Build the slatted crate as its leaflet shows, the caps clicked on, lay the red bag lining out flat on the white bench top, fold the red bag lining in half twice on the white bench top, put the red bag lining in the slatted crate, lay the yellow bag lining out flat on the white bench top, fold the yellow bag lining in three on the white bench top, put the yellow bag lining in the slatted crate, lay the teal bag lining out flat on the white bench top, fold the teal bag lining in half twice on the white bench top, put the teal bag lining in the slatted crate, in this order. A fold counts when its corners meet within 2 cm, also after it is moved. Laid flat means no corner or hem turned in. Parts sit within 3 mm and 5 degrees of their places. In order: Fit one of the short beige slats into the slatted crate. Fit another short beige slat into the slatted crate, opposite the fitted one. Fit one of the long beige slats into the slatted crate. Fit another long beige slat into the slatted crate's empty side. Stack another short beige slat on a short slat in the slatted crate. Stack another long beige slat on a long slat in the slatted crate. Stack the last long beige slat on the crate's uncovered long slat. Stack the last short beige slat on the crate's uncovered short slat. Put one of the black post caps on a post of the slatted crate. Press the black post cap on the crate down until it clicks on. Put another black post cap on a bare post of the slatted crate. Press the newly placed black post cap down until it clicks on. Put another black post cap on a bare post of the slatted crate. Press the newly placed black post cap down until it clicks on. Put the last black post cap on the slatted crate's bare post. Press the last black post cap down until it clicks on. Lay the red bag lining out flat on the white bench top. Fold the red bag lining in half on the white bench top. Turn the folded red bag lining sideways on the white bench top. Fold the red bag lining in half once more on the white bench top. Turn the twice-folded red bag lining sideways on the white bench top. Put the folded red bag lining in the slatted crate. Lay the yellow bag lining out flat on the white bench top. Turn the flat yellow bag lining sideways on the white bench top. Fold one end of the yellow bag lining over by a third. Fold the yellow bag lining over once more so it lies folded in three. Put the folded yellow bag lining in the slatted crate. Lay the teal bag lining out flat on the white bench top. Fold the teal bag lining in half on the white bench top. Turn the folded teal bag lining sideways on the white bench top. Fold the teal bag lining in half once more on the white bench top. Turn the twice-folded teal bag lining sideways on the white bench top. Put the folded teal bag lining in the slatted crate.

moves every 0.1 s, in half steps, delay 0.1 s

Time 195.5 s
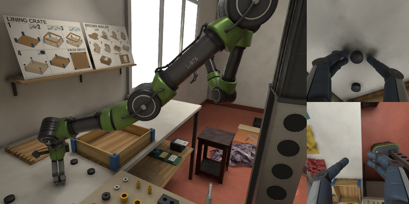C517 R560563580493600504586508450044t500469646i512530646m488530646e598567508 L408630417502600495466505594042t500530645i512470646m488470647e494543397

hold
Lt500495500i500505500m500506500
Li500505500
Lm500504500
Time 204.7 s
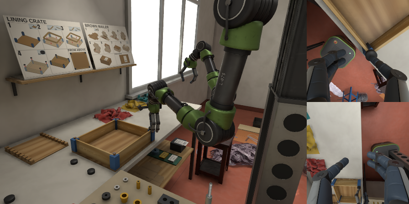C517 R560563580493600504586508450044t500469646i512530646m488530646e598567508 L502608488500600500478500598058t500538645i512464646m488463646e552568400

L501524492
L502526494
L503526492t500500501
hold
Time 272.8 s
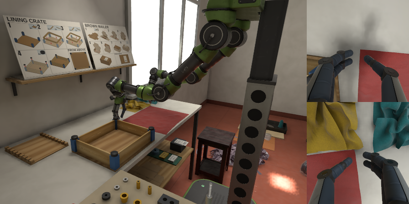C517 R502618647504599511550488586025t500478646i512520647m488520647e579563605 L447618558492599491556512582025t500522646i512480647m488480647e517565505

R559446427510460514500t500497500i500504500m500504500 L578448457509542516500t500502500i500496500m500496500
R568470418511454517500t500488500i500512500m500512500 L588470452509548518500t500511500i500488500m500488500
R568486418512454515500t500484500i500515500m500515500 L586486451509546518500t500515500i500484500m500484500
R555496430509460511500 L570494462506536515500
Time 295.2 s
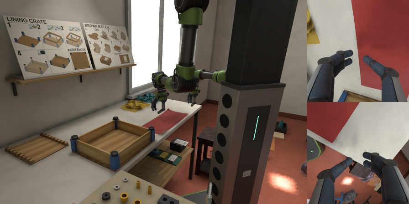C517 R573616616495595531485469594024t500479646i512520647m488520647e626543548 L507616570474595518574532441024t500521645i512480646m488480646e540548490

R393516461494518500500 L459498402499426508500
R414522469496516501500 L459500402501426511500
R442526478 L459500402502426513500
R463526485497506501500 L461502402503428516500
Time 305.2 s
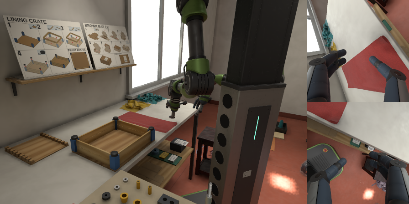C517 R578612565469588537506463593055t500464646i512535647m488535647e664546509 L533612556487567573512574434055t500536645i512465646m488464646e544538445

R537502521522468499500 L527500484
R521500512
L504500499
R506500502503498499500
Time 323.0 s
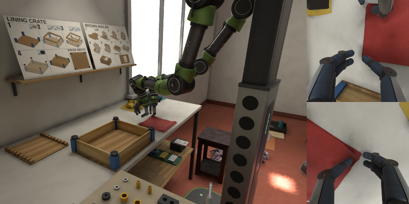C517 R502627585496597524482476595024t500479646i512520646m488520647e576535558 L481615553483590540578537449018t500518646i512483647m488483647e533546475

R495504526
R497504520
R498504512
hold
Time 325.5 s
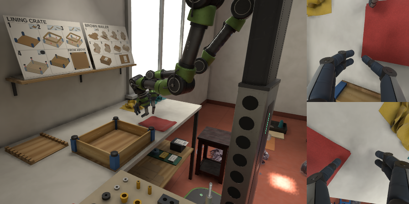C517 R500618591496597523483476596083t500450646i512549647m488549647e575534561 L481615553483590540578537449018t500518646i512483647m488483647e533546475

R502496507
R502496507
R500496506
R499498508498500499500
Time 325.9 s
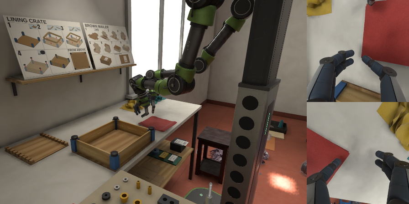C517 R500618593496597523483477596083t500450646i512550647m488550647e575534562 L481615553483590540578537449018t500518646i512483647m488483647e533546475

R499498508
R501498509
R502496507
R500496506
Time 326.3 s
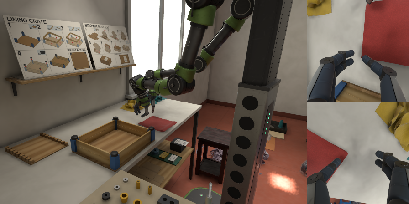C517 R500618594496598522483478596083t500450646i512550647m488550647e574533564 L481615553483590540578537449018t500518646i512483647m488483647e533546475

R500496506
R499496508498500499500
R501496509
R502496507
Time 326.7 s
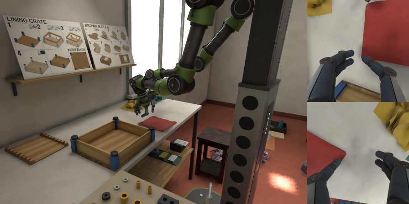C517 R500617596496598521483478596083t500450646i512550647m488550647e573532565 L481615553483590540578537449018t500518646i512483647m488483647e533546475

R503498505
hold
hold
hold
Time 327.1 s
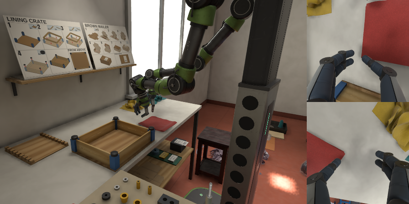C517 R500617597496598521483479596083t500450646i512550647m488550647e572531565 L481615553483590540578537449018t500518646i512483647m488483647e533546475

R501494498500494500500t500503500i500496500m500497500 L505496497499494497500t500503500i500497500m500497500
R500488494498488499500t500511500i500488500m500489500 L511496493498486493500
R500486487497472501500t500511500i500488500 L519496487496470486500
R501486479497458501500t500511500i500488500m500489500 L527496482494456481500
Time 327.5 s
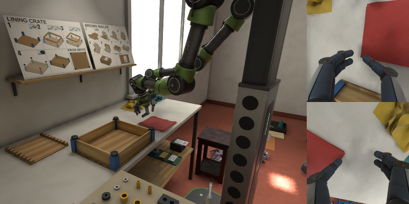C517 R499616596496598520479479596072t500455646i512544647m488544647e572531565 L482615553483591539581535453022t500520646i512481647m488481647e533546475

R503490473497442501500t500512500i500488500m500488500 L536496476491444476500
R502494469497432501500t500512500i500488500m500488500 L541496474490436473500
R501496465497424501500t500512500i500488500m500488500 L543498472490430473500
R500498464499422502500t500512500i500488500m500487500 L543498472490426473500
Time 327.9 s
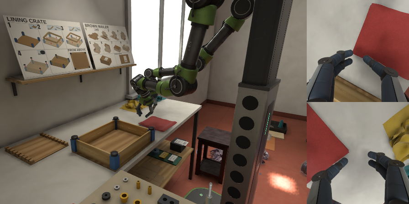C517 R499615591488598515445480581042t500470646i512528647m488529647e572532563 L488615549485595527597520484024t500521646i512480647m488480647e536547471

R501498465501422503500t500505499i500497499m500496499 L546498471489426475500
R501498465503422505500t500503500i500497500m500496500 L545498473488426479500
R501498465504424506500t500504499i500497500m500496499 L546498471487426481500
R500500464506424508500t500510497i500492498m500492498 L546498471486424485500
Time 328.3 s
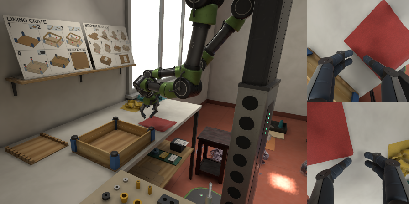C517 R499615586480597509416478550029t500477646i512523646m488523647e573533559 L495615544488598515597508525024t500521646i512480647m488480647e541548466

R500512468506432506500t500502500i500499500m500498500 L546498471486424487500
R501526473506442506500t500506498i500496499m500495499 L545500473485424489500
R502536482504458506500t500496502i500502501m500502501 L545500473484424490500
R502542488503474503500t500497501i500501501 L543500472484422492500
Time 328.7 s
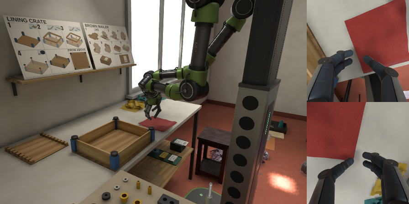C517 R498618581474596504405474517018t500483644i512519646m488518646e575535556 L502615539491600502578505563024t500521646i512480647m488480647e547548459

R502532494 L545498473484422497500
R501518496501496503500 L546498471484422499500
L545502473482424502500
R503502499 L543506474484428503500
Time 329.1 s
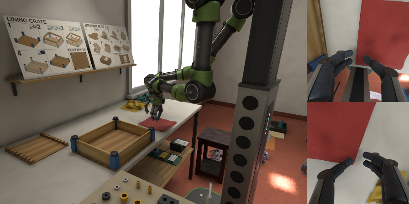C517 R498622580473596503405472512024t500479645i512520647m488520647e575535556 L509615534495599489544512589024t500521646i512480647m488480647e552548452

L537520479485440506500
L529532482488452504500
L518540489492468504500
L511538493
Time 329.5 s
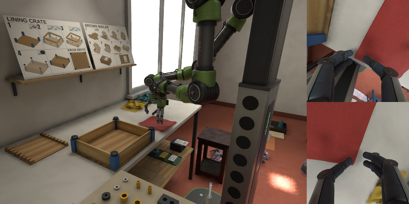C517 R498622580472596503405472512024t500479645i512520647m488520647e574535556 L514618531497598481517519597024t500521646i512480647m488480647e553548449

L506528496
L503514497
hold
L503500499500500500500
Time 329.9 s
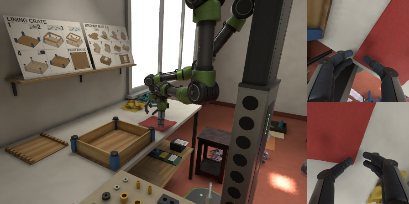C517 R498622580472596503405472512024t500479645i512520647m488520647e574535556 L515623531497598480512520597024t500521646i512480647m488480647e553548449

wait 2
R503504499 L502504501
R503512499 L502512501
R503522499 L502524501
R502530501 L502532501
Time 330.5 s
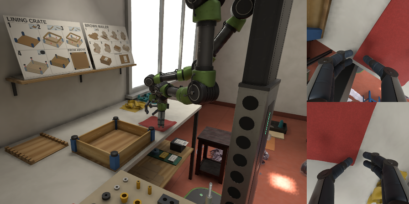C517 R498624580472596503405472512024t500479645i512520647m488520647e574534556 L515624531498598480512521597024t500521646i512480647m488480647e552548449

R502528501 L500528500
R500520500 L500520500
L502510501
L503504499
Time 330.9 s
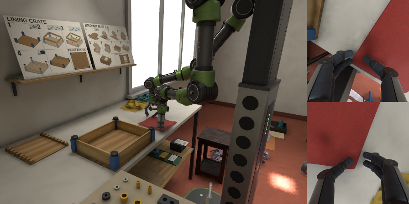C517 R498628580472596503405472512024t500479645i512520647m488520647e572533557 L515628531497598479512521597024t500521646i512480647m488480647e552548450

hold
hold
hold
R502500501
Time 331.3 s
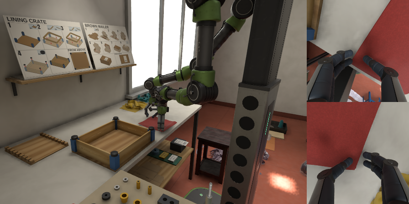C517 R498628580472596503405472512024t500479645i512520647m488520647e571533557 L515629531497598480512520597024t500521646i512480647m488480647e552548450

R502502501 L502502501
L503504499
R503504499t500499501
Lt500501500
hold
Rt500498501
Rt500497501
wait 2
Rt500497501 Lt500502501
R502502501500500500500 L501502498
R506502500500504500500t500496501 L496504499498506499500
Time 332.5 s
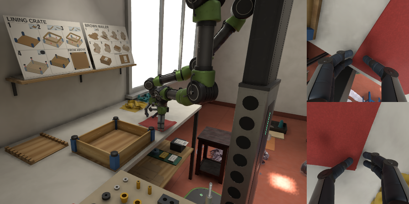C517 R498629580473596503405472512023t500480645i512520647m488520647e571532557 L515629531497598480512520597023t500520645i512480647m488480647e552548450

R514502503500512500500 L490504499498514499500
R530502506500526500500 L477504499498530499500
R545502509500540500500 L463504498500544500500t500503501
R557504513500554500500t500496501 L448504503500560500500
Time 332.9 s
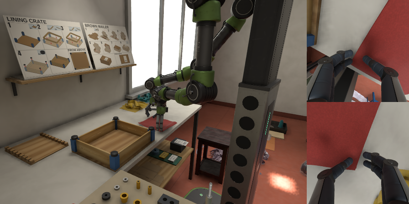C517 R501628581473596507407473523024t500479645i512520647m488520647e575535556 L512629531495598480525520595023t500520645i512480647m488480647e551548453

R563502513500562500500 L435504510500570500500
R564502511500568500500 L430504519499576502500
R566502504500570500500 L428504526499578502500t500504501
R568504493500570500500 L432504532500580500500
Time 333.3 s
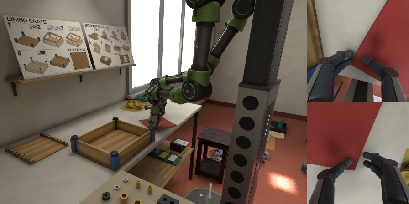C517 R510628583477596515418472550024t500479645i512520647m488520647e583539555 L502629533488598483556520580023t500520645i512480647m488480647e548548458

R573504485500570500500 L439504536500580500500
R577504471498570499500 L454504537500580500500t500505502
R582504463498570499500 L466504537497578501500
R584502451498570499500 L478504539497576501500
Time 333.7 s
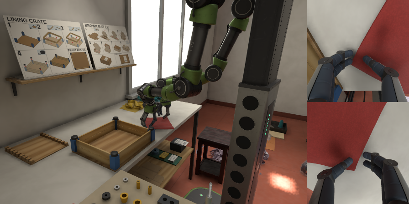C517 R523628580485596523448473581024t500479645i512520647m488520647e598545550 L492629540482598491588520544023t500521645i512480647m488480647e538547471

R582502445500568500500 L488504542499576502500
R575502441500564500500 L494504542500572500500
R564502443500560500500t500495502 L498504542500568500500
R550502453500548500500 L499504535500554500500
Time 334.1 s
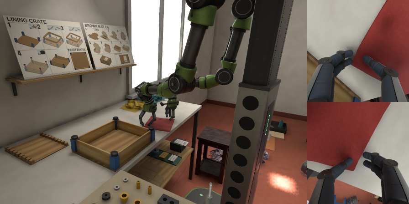C517 R535628572494596527480472594024t500479645i512520647m488520647e613548544 L491629546480598499598520505023t500521645i512480647m488480647e533545479

R535504465500534500500 L499504527500540500500
R522504480500520500500t500496501
hold
L501506503499504502500t500505501
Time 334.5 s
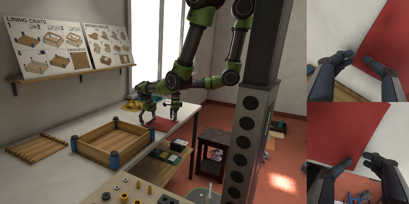C517 R539628568498596528495472596024t500479646i512520647m488520647e618548542 L490629550480598502597520489024t500521646i512480647m488480647e531543483

hold
hold
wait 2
R503494497t500495501 L503496499
R503482497 L503484499
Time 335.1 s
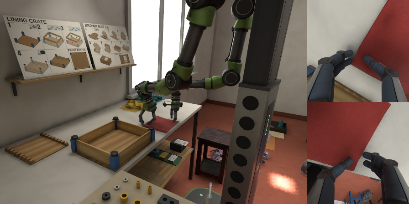C517 R539628567498596528495472596024t500479646i512520647m488520647e618548542 L490629550480598502597520488024t500521645i512480647m488480647e531543483

R503454499 L503460499t500504502
R501426498502498501500t500499500 L502436501t500501501
R503412497501488504500t500503499 L503430499t500497500
R507416492502478507500t500499499i500505500m500505500 L503438499t500500499i500495500m500495500
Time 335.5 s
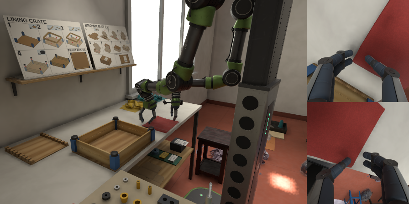C517 R539623567498596528495472596028t500475647i512520647m488520647e620548541 L491624550480598502597521488028t500526647i512480647m488480647e532544482

R512438489504462514500t500490499i500513500m500513500 L503460499t500509499i500487500m500487500
R515462488508450520500t500481500i500521500m500521500 L503476499t500519499i500479500m500479500
R517484487511440523500 L506480496501502503500
R518494485515436524500 L515476488504508506500
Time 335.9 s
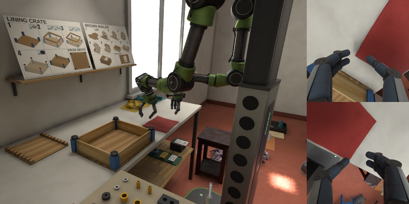C517 R540611566484595528477469592053t500464646i512534647m488534647e628548538 L491616550479598502597521488052t500536646i512466647m488466647e533545480

R518500483519434524500 L532472475511518512500
R519500481525436525500 L552472459516528520500
R519500481529436527500 L574482443524538529500
R520500484531438525500 L589490431527546539500
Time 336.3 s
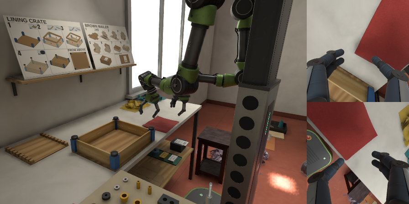C517 R542611563461588528451454574067t500458646i512541647m488541647e640546535 L496612546473596511593529479066t500542646i512459647m488459647e542548468

R518502483535440527500 L595496425527550545500
R518504485538444526500 L598500422525552551500
R516518484538450524500 L596504423522548552500
R513534487535458520500 L590512427521544551500
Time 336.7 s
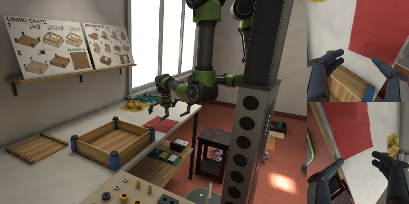C517 R545611561442576528440436548067t500458646i512541647m488541647e649544534 L509611536458585531578552464066t500543646i512459647m488459647e553548446

R510566491526470515500 L574532438517536544500
R506590494518482510500 L556558454513528536500
R503598497 L535586472509518522500
R502588501 L518600485
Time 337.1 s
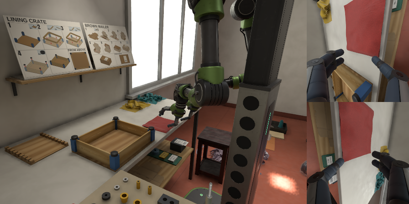C517 R546619559429565527439424524067t500458646i512541647m488541647e655542535 L522615526446568549552573456066t500543646i512459647m488459647e552542424

R502562501 L508590494
R502536501 L503568499
L503540499
R501506498
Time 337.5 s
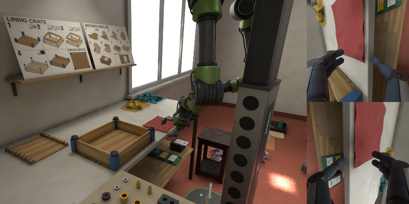C517 R546631560428564527440423522067t500458646i512541647m488541647e652543536 L524629525445564553546577455066t500543646i512459647m488459647e549543425

hold
hold
hold
hold
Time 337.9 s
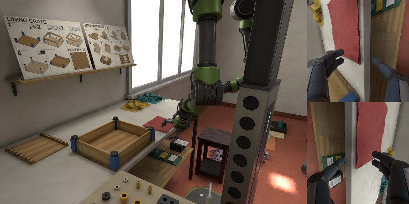C517 R546632559428564527439424522067t500458646i512541647m488541647e651543536 L524632525445565553547576455066t500543646i512459647m488459647e549543426

hold
hold
R499500502 L500500500
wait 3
R500510500 L500512500499500502500
R501524498 L501524498
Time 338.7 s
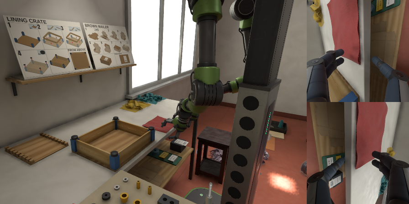C517 R546632560428564527439424522067t500458646i512541647m488541647e651543536 L524632525445565553547576455066t500543646i512459647m488459647e549543426

R501536498 L499536497
R501540498 L499540497
R503532497500498500500 L503532497
R510520495 L508520496
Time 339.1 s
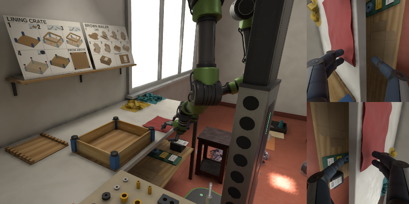C517 R546637559428564527440423522067t500458646i512541647m488541647e649544536 L524637524445564553546577455066t500543646i512459647m488459647e549544428

R518510489 L518510489
R529504482 L527506482
R534502480 L533504477
R535502478i500498500 L536502476m500504500
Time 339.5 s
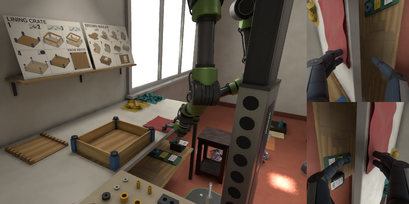C517 R548639558428564526440423522069t500458646i512544647m488544647e649544537 L526639523444564553546577455069t500543646i512456647m488456647e547544429

R527500484i500497500m500497500 L527500482i500503500
R519498487t500504500i500495500m500495500 L519498487t500496500i500505500m500505500
R508496494t500512500i500488500m500488500 L508496494t500488500i500512500m500512500
R503494499m500488500 L503494499t500488500i500512500m500512500
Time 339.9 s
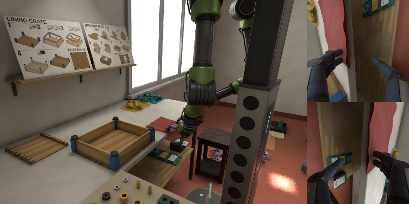C517 R552639555428564526440423522069t500458646i512543647m488543647e654542538 L531639520444564553546577455069t500542646i512456647m488456647e544543427

R497494501t500512500i500488500m500488500 L497494501t500488500i500512500m500512500
R499496502t500513500i500488500m500488500 L497496501t500488500i500503500m500499500
R497496501t500513500i500488500m500501500 L496496501t500488500i500498500
R497496501t500507499i500498499m500498499 L497496501t500491500i500501500m500501500
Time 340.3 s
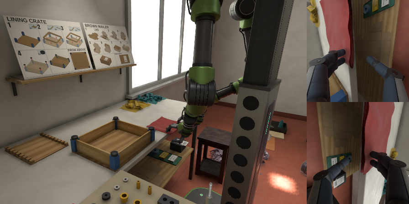C517 R552638555428564526440423521047t500472646i512536647m488536647e654542538 L531638521445564553546577456048t500528646i512463647m488462647e544543427

R497496501t500504498i500493498m500493499 L497494503t500498499i500506499m500507499
R497494501t500504500i500498499m500496500 L496492505t500497500i500504500m500503500
R495494503i500499499m500489500 L496492505t500496500i500511500m500510500
R496494501t500503501i500501500m500488500 L497492503i500512500m500512500
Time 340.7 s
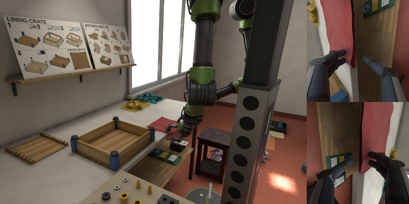C517 R552637555428564526439423522034t500481645i512532647m488532647e654542538 L530637521445564553546577455038t500520645i512466647m488464647e544543426

R495494503m500488500 L497492503i500513500m500512500
R496494501i500500501m500494499 L497494503i500513499m500513500
R495494503t500507497i500494499m500495498 L497496503i500512499m500513500
R495494503t500501500i500497500m500498499 L497496501t500499500i500503499m500509500
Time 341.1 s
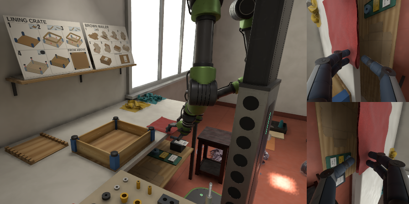C517 R551636556428564526439423522029t500484646i512533647m488527648e654542538 L530636522445564553546577455025t500516646i512474648m488473647e545543426

R495492503t500499500i500489500 L496496501t500492498i500507498m500506498
R496492501i500489500 L496496501t500501500i500506499m500503499
R496492501i500488500 L497494503t500502500m500503499
R496492501t500502500i500500499m500498500 L497494503t500500501i500505500
